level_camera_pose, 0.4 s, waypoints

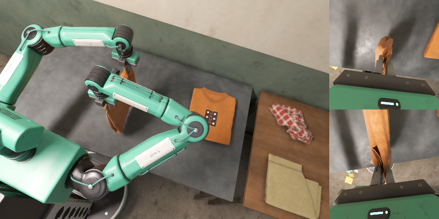R -177 833 400, 0 100 0, 95 0 -31, 10. L -109 836 597, 0 100 0, 95 0 -32, 8. Base. Camera 1175, 7 90 42, 100 -8 0
R456708350500600500595500469010 L473709399500600500595500468008 B500500500

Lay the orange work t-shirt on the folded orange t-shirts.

R456708350500600501595501468006 L473709400500600501595500468005 B513378500
